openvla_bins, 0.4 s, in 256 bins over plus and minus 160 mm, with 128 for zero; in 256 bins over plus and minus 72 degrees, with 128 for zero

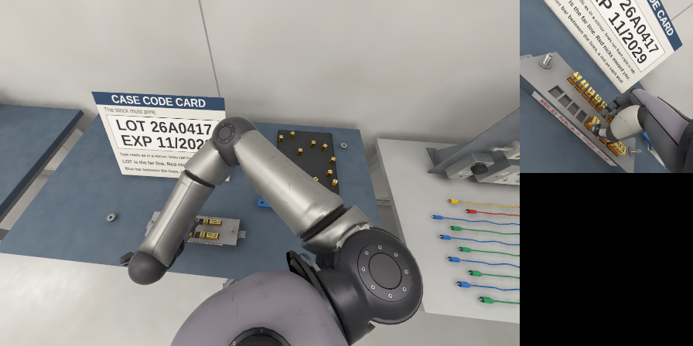R -215 176 571, 1 47 88, 13 -87 47, 10, tips 12 23 105, 12 56 106, 6 36 60, -8 34 55. Base. Head -25 59. Camera 644, 0 -51 -86

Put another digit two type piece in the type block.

170 77 147 127 124 122 33 128 128 128 128 128 128 127 128 130 128 128 128 128 128 128 128 128
